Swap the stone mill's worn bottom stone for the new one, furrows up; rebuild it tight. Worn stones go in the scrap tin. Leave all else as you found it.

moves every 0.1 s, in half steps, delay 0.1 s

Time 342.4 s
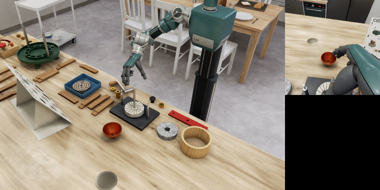C540 R494699522524585454423487437096t515487623i524606624m506607625r490540569l478539567e496705631

Rr500500498
R502498502t500503501i500493501m500496500l500501497
R492498515t500508501i500487501m500491500
R478500533502500502500t500512501i500484501m500487500
R461506557504498501500t500511500i500486500m500487500
R447514575508498501500t500512500i500487500m500487500
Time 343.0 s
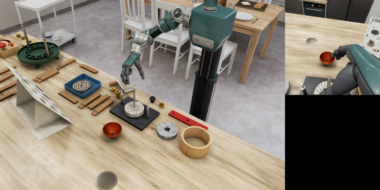C540 R492699525523586454423487437085t515495624i524593625m506598625r490540566l478540560e496703635

R442530584510498499500t500513500i500487500m500488500
R442546582510496499500t500514500i500494500m501488500
R449564571512496500500t500511500i500495500m501494500
R456578562512496500500t501510500i500494500m500495500r500500499l501500499
R463590553512498500500t500499500i500498500m500499500r501500500
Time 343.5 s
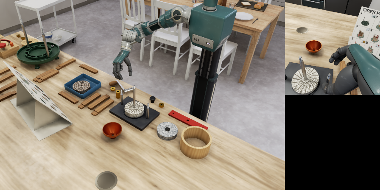C540 R477708545524589462425492435050t515514624i524578625m507580625r490540566l478540560e497694657

R466598547510498501500t500501500i500499500m500498500r501500500
R471598542510498501500t501518497i499493499m500490498r500500498l500500499
R475590538508498499500t500502500i500501500m500498500r499500500l500499500
R482568529506500499500
R488546520504500501500l500500501
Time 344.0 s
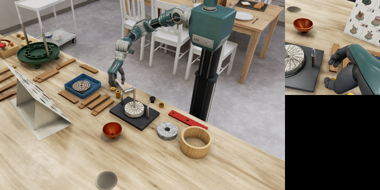C540 R468732557526592471426499432030t516527623i523571625m506572624r490540565l479539559e502693666

R497522508
R502508504t500498500
hold
R502498500
R502500500
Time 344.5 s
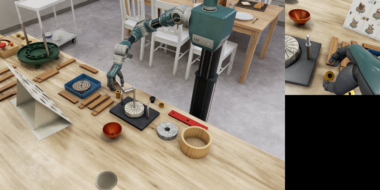C540 R466739560525593472426500432043t515517624i524576625m506576625r490540566l479539560e503693667

R501512504
R499524508
R499534508
R501536506
R502532504
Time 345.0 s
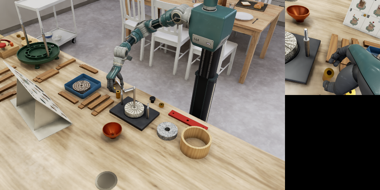C540 R465744561525593472426500432043t515517624i524576625m506576625r490540566l479539560e504695667

R504522501
R504512499
hold
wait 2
Rt500506500i500495500m500495500
Rt500511500i500489500m500489500
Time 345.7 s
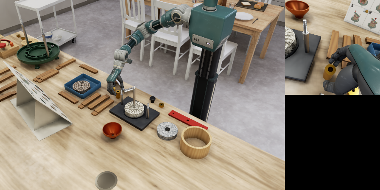C540 R465749561525593472426500432043t515517624i524576625m506576625r490540566l479539560e506697667

Rt500512500i500489500m500489500
Rt500503500i500499500m500499500
Rt501515496i499494498m499495498r500501498l500500498
Rt503529488i498487495m499488494r500500497
Rt506543478i497476492m499478490l501500497
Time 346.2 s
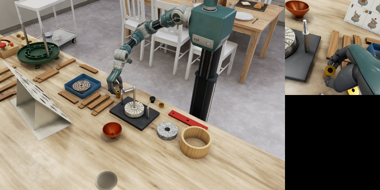C540 R465749561525593472426500432023t515529624i524567625m506567625r490540566l478539559e505697667

Rt506539480i497476491r500500497
Rt505531486i497479493m500483493r500500497l501501497
Rt504525489i497483494m500486494
Rt504524490i497484495m499487495r500500497l500500498
Rt504522491i497485495m499488495l500500498
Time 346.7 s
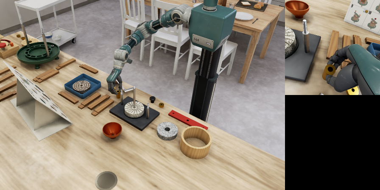C540 R465749562525593472426500432018t515533623i524566625m507565624r490540561l479540555e505697667

Rt503520493i497486496m499489496r500501497
Rt503519493m500491496l500501498
Ri498487496r500501498l500501498
R500500500t503519494m500492497r500501498
Rl500501499
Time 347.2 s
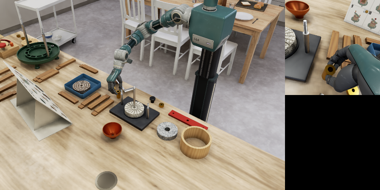C540 R465748561525593472426500432018t515532623i524566625m506564624r490541557l478541552e505697667

Rt502520493i498486496r500501499l500501499
hold
Rt502523491i498485495m500491496r500502499
R504498499t503528488i498483494m500488495
R504484499t504529487i497482493m500487494
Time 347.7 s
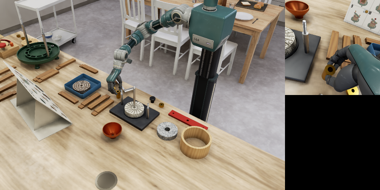C540 R465748561525593472426500432018t515532623i524566625m506563624r490542556l478542551e505697666

R507464495t503526489i497484494m500489495
R514436484t503520493i498486496m500491496
R521416475t503518494i498487496m500492496
R524404469t503521492i498486495m500490495
R524402469t504523491i497485495
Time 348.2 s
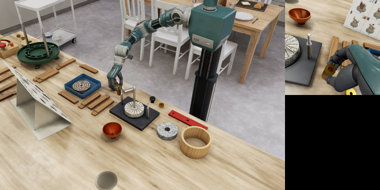C540 R467738559525593472426500432018t515532623i524566625m506564625r490543555l478542551e503694666

R526404468t504525490i498484495m500489495
R526406468t504527488i498483494m500488494
R528406466m500487494
R529410462
R536418453
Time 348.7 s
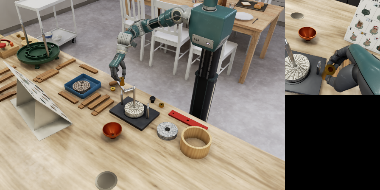C540 R473714550525593472426500432017t515532623i525566625m506564624r490543555l478542551e496690659

R543426444
R550438433500500502500t504526489
R553452427
R555470424t505525490m499488494
R551482429
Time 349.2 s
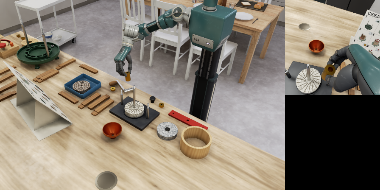C540 R484696533525593472426499432017t515532623i525566625m506564624r490543555l478542551e489693633

R543492444
R529496462
R516498484
R507498495
hold
